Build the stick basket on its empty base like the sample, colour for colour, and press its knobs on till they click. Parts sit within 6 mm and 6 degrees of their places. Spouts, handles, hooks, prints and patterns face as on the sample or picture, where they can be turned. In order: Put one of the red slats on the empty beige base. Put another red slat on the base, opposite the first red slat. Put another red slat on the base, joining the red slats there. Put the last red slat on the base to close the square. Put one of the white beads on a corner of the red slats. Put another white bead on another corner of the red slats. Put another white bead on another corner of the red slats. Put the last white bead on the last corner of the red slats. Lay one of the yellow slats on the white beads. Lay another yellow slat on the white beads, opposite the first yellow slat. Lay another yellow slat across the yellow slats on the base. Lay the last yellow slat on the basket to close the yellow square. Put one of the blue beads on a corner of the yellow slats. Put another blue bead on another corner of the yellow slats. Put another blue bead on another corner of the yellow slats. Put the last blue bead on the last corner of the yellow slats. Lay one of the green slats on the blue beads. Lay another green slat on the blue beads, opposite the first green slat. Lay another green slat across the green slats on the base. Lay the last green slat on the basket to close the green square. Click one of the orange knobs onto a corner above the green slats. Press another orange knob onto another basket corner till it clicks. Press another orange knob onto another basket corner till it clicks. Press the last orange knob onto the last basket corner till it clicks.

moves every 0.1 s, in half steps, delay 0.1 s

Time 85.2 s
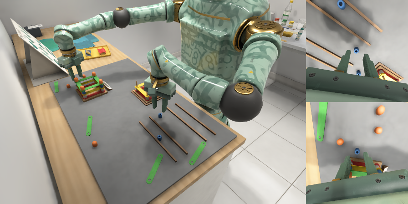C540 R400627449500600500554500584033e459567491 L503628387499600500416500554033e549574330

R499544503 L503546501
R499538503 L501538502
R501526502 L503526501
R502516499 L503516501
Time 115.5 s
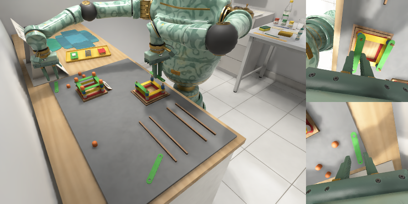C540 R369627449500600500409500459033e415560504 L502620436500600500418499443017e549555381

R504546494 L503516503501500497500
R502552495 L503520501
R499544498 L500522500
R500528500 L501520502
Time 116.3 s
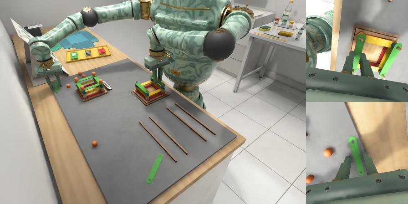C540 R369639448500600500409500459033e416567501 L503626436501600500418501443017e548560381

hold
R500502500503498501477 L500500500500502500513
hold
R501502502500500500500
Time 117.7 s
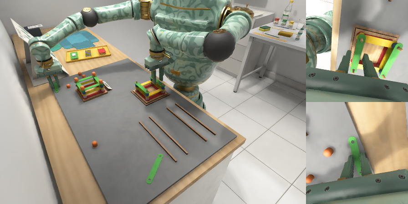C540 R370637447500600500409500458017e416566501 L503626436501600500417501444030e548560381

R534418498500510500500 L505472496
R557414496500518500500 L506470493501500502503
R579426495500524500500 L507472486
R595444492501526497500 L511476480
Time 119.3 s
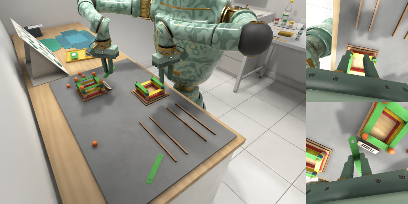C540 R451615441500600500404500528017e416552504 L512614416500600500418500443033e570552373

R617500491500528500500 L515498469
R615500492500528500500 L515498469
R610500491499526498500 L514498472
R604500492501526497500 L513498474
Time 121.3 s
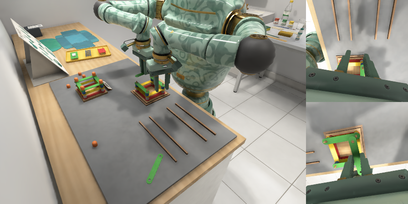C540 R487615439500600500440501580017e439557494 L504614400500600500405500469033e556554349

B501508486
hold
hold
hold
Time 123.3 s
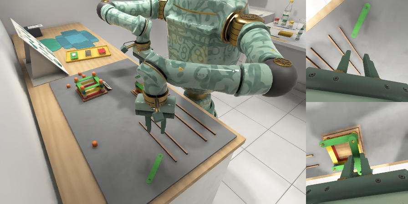C540 R487618440500600499442501582017e441559495 L499618342500600500402500522033e571566342

R501504502 L493536417498524501500
R501502502 L495542441498524501500
R501502502 L495542465498520501500
R503502501 L498526486498512501500
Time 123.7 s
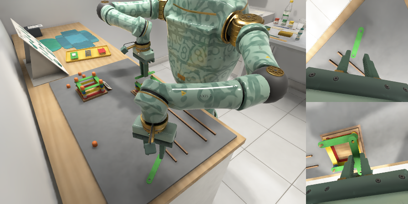C540 R487619440500600499443501582017e441559495 L498627329500600501407500538033e569572343

L498508496
hold
hold
R496504500 L498512501
R493508499 L500526500
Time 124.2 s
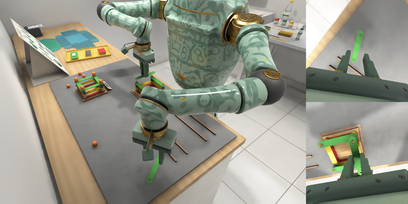C540 R487619440500600499442501582017e441559495 L498628328500600500408500539033e568573344

R495510498 L499532498
R497510499 L501530497498502501500
R500514500 L500534500
R500518500 L500538500
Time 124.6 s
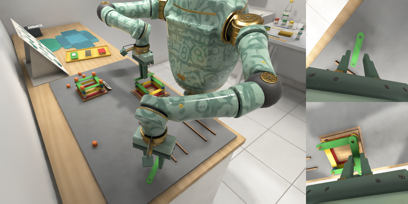C540 R486621439500600500442501582017e440561496 L498635327500600499408500540033e568577344

R500516500 L500528500
R501514502 L500514500
R501508502 L501502502
R501504502
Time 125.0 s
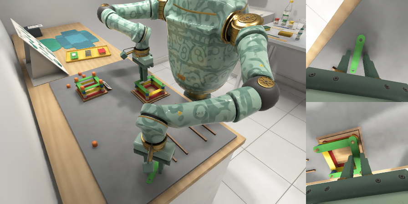C540 R486625439500600500443501582017e440563496 L498640327500600499408500540033e568578345

R500502500
hold
R500500500501500502513 L501502502500500500477
hold
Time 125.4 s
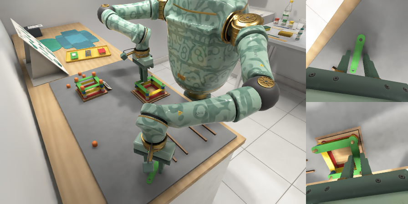C540 R486625439501600500443501582018e440563495 L498640327500600499409500540033e568578345

hold
hold
hold
L500500500501498502492
hold
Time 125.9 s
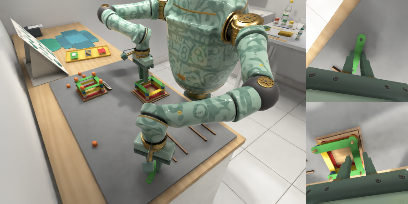C540 R486625439500600500443500582030e441563495 L498640328500600499408500540017e568578345

L500500500500500500500
hold
hold
R491476504 L501474506
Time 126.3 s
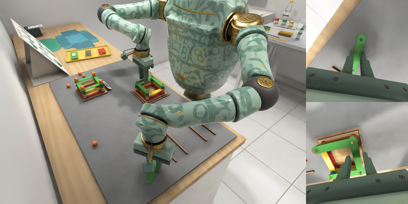C540 R486625439500600500443500582030e441563495 L498640327500600499408500540017e568578345

R476456509 L502448514
R448452521500504500500 L502428539500506500500
R422464531500508500503 L505428564500512500500
R407478536500512500500 L503440584502516499500
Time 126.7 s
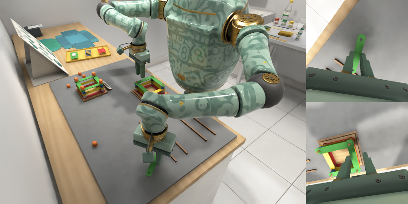C540 R478618442500600500444500583031e438557505 L498629333499600499409500542017e570573343

R405488537500512500500 L505456597502518499500
R403494538500512500500 L505470603501518497500
R403498538500512500500 L504480606501518497500e489482501
R403502538500514500500 L503490608502518499500e479486503
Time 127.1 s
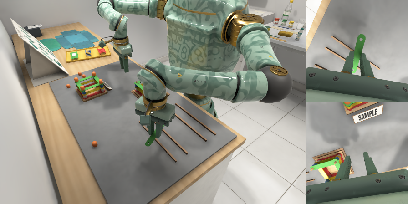C540 R458615450500600499451501587033e437556521 L499621353500600499415500553017e570569343

R403504538501514502500 L504494610502516499500
R403504538501512502500 L504498610502516499500
R402504536501512502500 L503500608502518499500
R402506536501512502500 L502500611502518499500
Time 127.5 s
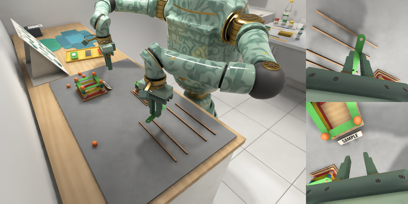C540 R437616457501600499460501592033e438556531 L499620375500600499423500563017e563567344

R403510538501512502500 L504500610500518500500
R405512537501512502500 L503500608500518500500
R407516536501512502500 L502500607502518499500
R409524533500512500500 L503500604502518499500
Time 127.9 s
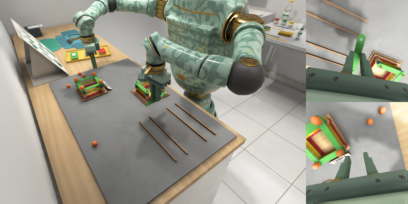C540 R416618465501600500468500595033e439557534 L500620398500600499432500573017e550566349

R417530531500514500500 L505498599500518500500
R438538524501512502500 L505498583500516500500
R462540513499510503500 L503500565502514499500
R485526505499506503500 L502500534
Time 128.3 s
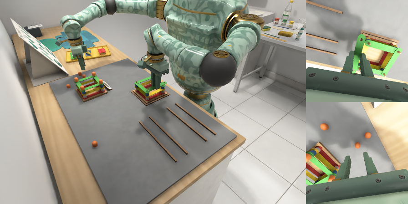C540 R401625471501600500477501597033e438561532 L500620418500600499441501581017e537565357

hold
hold
hold
R500500500
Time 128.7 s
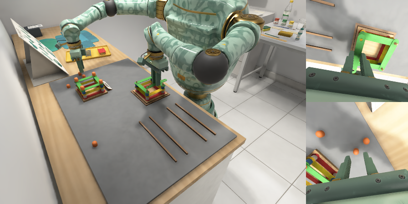C540 R400627471500600499479501598033e438562532 L501620420500600500443500582017e537565358

hold
R501504497 L498502501500502500500
R500512496 L492506502
R500518496502500499500 L490508502
R498520496 L492508502
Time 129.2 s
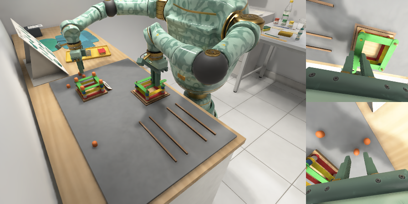C540 R399629471500600499479501598033e438563531 L499621420500600500443500582017e536566358

R499520498 L495512502499500503500
R502520499501500502500 L498518501
R502520499 L501518502
R502522499 L502514499
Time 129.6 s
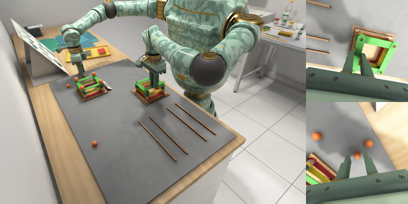C540 R399634470500600500479500598033e438565530 L498624421499600500443500583017e536569359

R500520500 L500512500
R501514502 L500508500
R501508502
hold
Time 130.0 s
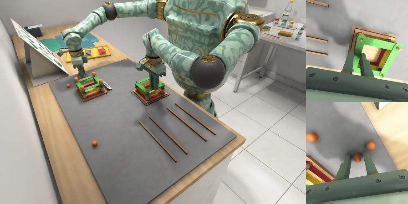C540 R399638470500600500479500598033e438567529 L498626421499600500444500583017e536570359

R500500500
R500498500500500500475 L500500500500500500513
hold
hold
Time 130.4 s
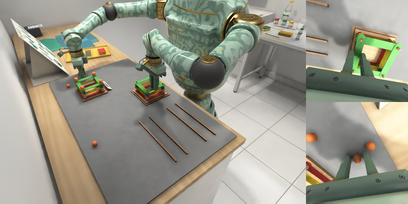C540 R399638470500600500479500598017e438567529 L498626421499600500444500583030e536570359

hold
hold
hold
R505470498 L494478492
R515442493 L483460477
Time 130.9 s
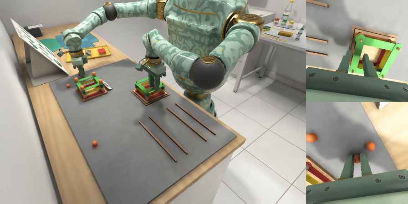C540 R399636470500600500479500598017e438566530 L498625420499600500444500583030e536569358

R536422483 L462464451497498503500
R560420473 L443482429494498507503e518504487
R577432462 L433494416493496510500
R592450456499500498500 L431500413492494512500
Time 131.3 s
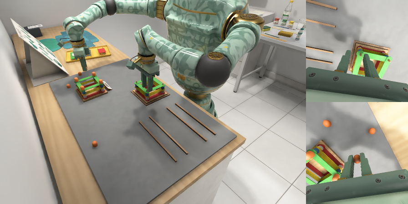C540 R410620465499600500479500598017e438558532 L487620407496600497442500582033e539568356

R602468453 L430502413492494512500
R606478452 L431502415492496510500
R607488449 L431502415490496511500
R607494449 L430502413491494513500
